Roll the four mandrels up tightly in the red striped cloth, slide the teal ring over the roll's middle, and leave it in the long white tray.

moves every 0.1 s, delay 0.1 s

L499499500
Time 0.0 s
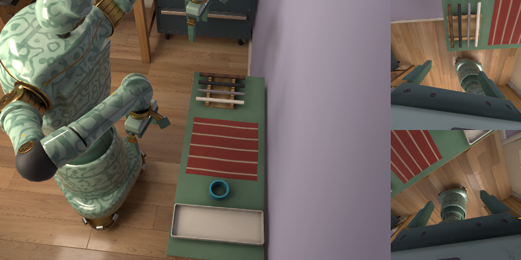C555 R460727407500600500462500408110e409674356 L499713514500600500461500408110e471680577

B501498502
R499499500 B505494508
B509488516
B513482524
L500500499 B517477531
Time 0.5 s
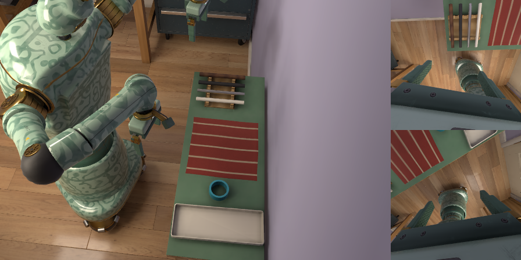C555 R464727406500600500466500406110e416674352 L499713514500600500465500406110e469680576

B520474536
B522472539
B523470540
B522470539
B521473536
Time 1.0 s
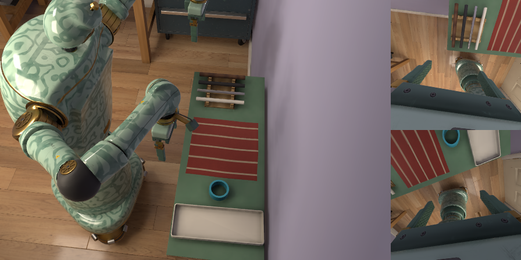C555 R480727402500600500479500402110e439674342 L499714514500600500479500402110e460680571

B518476532
B515480526
B511486519
B506492511
hold
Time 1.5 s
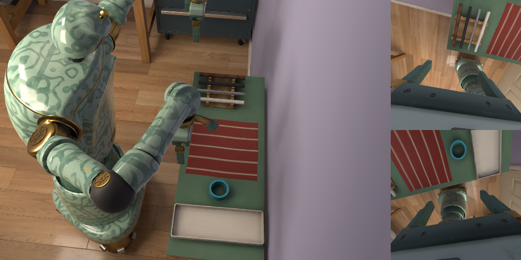C555 R489727400500600500488500401110e453674338 L499713514500600500487500401110e456680568

hold
hold
hold
R498509494501514501487 L507515490500500500488
R497518488501528501475 L514530481500500500477
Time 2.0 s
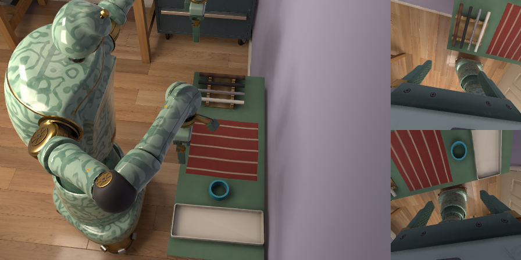C555 R489728400500600501480501402097e454676336 L500716513500600500488500401098e457680567

R498522485501534501500 L517537476
R497521486502534501488 L517536476500499500488
R496521487502534501500 L517536477
R497521486502534501488 L517536477500500499489
R497521486501533501500 L517536476
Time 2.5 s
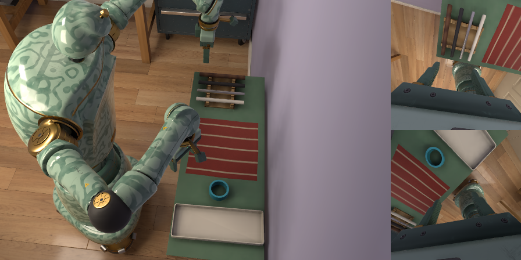C555 R488739393499600504430502428062e451683330 L508734501499600501488500401064e467685561

R497521486501533501487 L517537476499500499488
R497521486502534501500 L517537477
R497521486502534502488 L517536477500499499489
R497521486502534502500 L517536476
R497520487501532501500 L516535477500500499497
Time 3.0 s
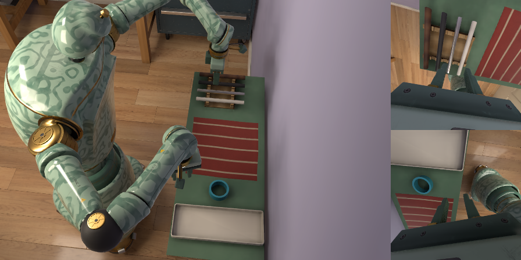C555 R487752385500600508400500490036e445695321 L518755487499600501489501401041e480695548

R498514491500522500500 L511524484
R498507496500511500500 L506512492499500499500
R499501499500504500500 L502504497
R499500500500501500497
R500500500500500500497 L500500500
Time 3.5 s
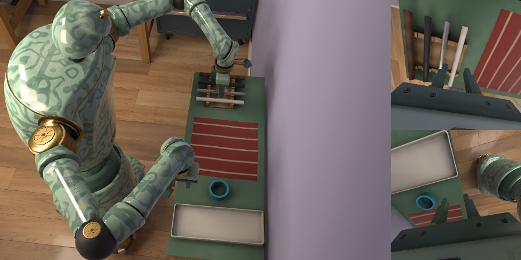C555 R486756382501600508401500512036e443698319 L522762482500600500489500401038e484699543

hold
hold
R499499500
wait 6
L499515500
L498530500
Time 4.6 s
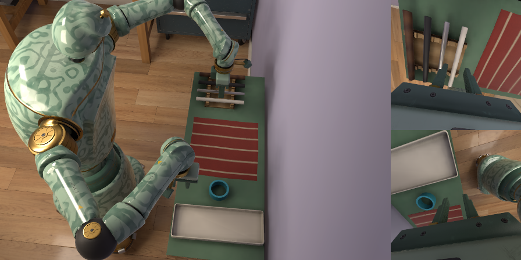C555 R486756382501600508401500512033e442698319 L522763482500600500489500401038e484699543

L499532500
L500524500
L499513500
L499504500
hold
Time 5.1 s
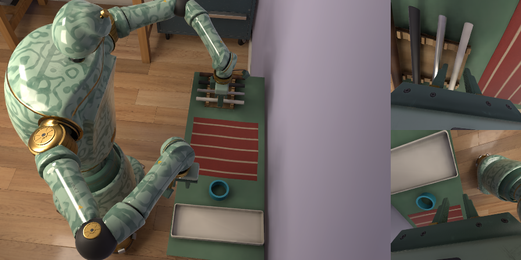C555 R486756382501600508401500512033e443698319 L522776482500600500489500401038e484707543

L499500500500500500462
hold
hold
hold
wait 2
L500480499500501500500
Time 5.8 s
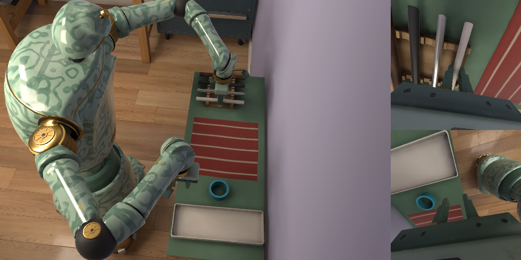C555 R486756382501600508401500512033e443698319 L522776482500600500489500401014e484707543

L501464495500505500500
L505469482500516500500
L509486469500527500500
L511498461500532500500
L511503461500533500500
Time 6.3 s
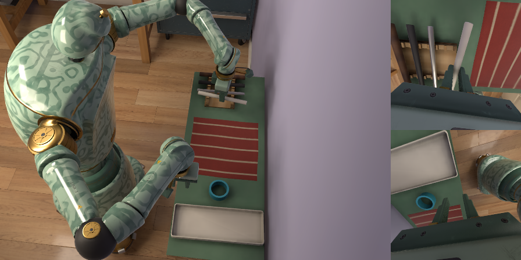C555 R486756382501600508401500512033e442698319 L524765475500600500467500406014e487702537

L510504461500534500500
L510504461499534499500
L511505461499534499500
L511505461500534499500
L510505461500533499500
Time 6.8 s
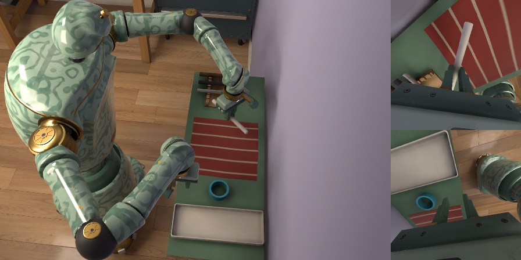C555 R486756382501600508401500512033e443698319 L529767454499600500418499443014e493709516

L510504461499533499500
L511505461499534499500
L510504464500532499500
L507503475500522499500
L503501487499511499500
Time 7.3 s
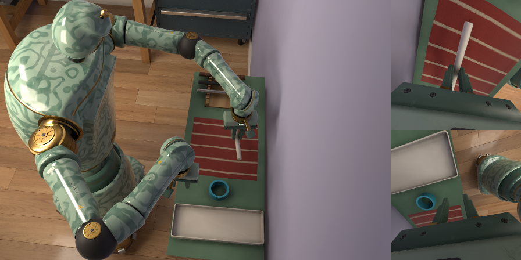C555 R486756382501600508401500512033e443698319 L535770434499600501400499502014e492714492

L501500496499505499500
hold
hold
L500511500
L501521500500501500500
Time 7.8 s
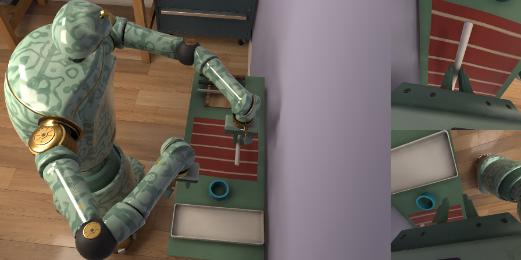C555 R486756382501600508401500512033e443698319 L536771430500600500401500513014e491715487

L500521500
L500515500500500499514
L499507500500500499505
L499502500
hold
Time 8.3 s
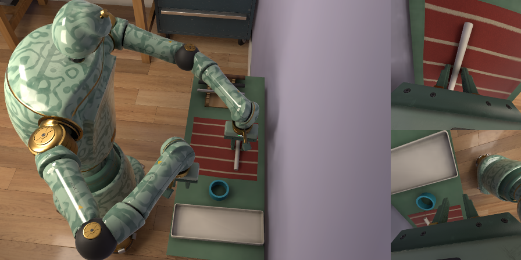C555 R486756382501600508401500512033e442698319 L536779430500600500401500513019e490720486

hold
hold
L500480501500499500500
L499463506500497500503
L497465523500488500500
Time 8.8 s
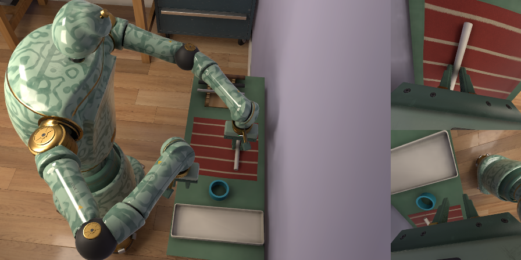C555 R487756382501600508401500512033e443698319 L536777430500600500401500513019e491718487

L494479541500478500500e509484549
L493489552500472500500
L492493556500470501505
L491495556500470501500
L491496557500470501503
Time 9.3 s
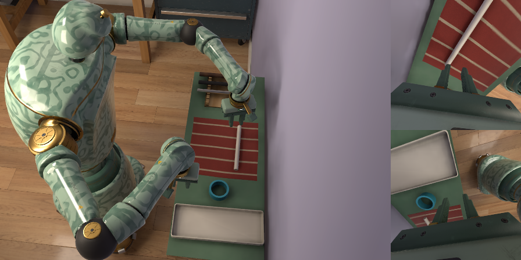C555 R486756382501600508401500512033e442698319 L533765454501600500405501470027e493710518

L492497557500470501500
L492497557501470501503
L491497557501469501500
L491496557500469501500
L491496557500469501500
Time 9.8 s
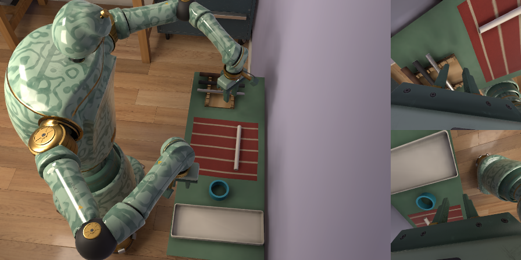C555 R486756382501600508401500512033e442698319 L529764484501600500435501424033e484705544

L492497557500469501505
L492497557500470500500
L492497554501472500500
L494497537501480501500
L497498518500490501500
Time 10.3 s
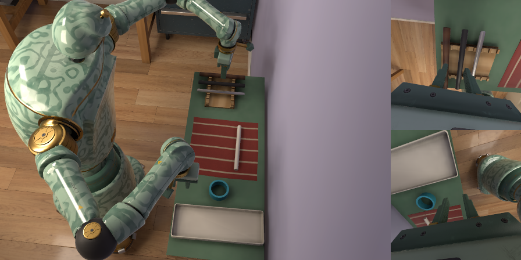C555 R486756382501600508401500512033e442698319 L526763513501600500483500401038e471703561

L498499507500496500500
L499500502
hold
hold
L500515500
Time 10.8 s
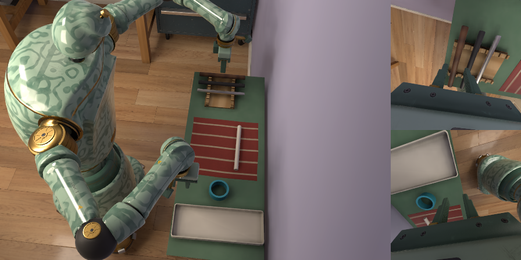C555 R486756382501600508401500512033e443698319 L525762515500600500489500401038e470703562

L500529501
L499531502
L499524501
L499513500500500500500
hold
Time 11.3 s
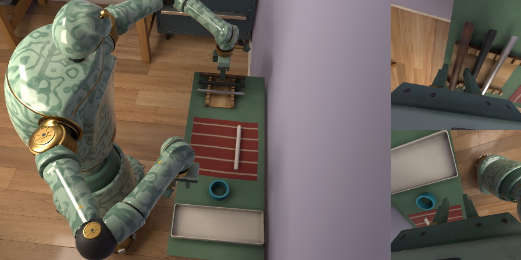C555 R486756382501600508401500512033e443698319 L525775516500600500489500401038e470709561

hold
L500499500500500500462
hold
hold
L499499500
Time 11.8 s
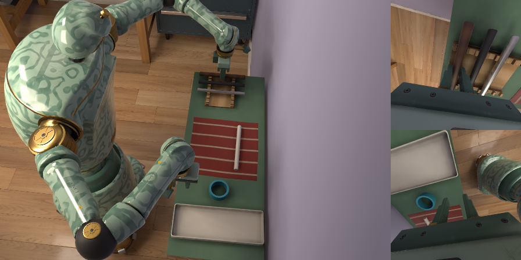C555 R486756382501600508401500512033e443698319 L525776516500600500489500401017e470709561

hold
hold
hold
L500481498500501500500
L500464493500504500500
